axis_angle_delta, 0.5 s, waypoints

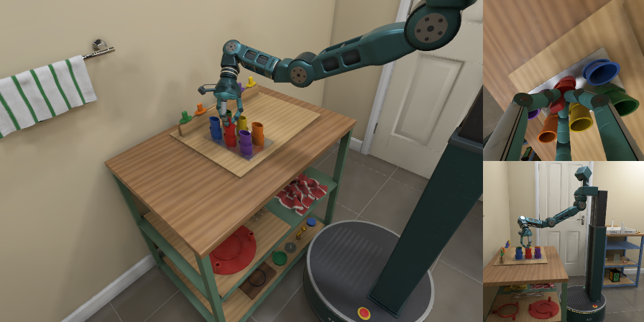R 579 226 118, -6 18 -98, 48 -85 -19, 8, tips 0 -15 151, 9 5 149, -11 6 149. Base. Camera -109 806 679, 56 -52 -65, -71 -70 -6

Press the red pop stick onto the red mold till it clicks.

position: -0.2 0.1 0.8; rotation: -0.44 0.90 -0.09 0.9; gripper: 0.1; thumb: 0.0 0.1 0.0; index: -0.1 -0.1 0.0; middle: 0.1 -0.1 0.1
base: 0.0 0.0 0.0
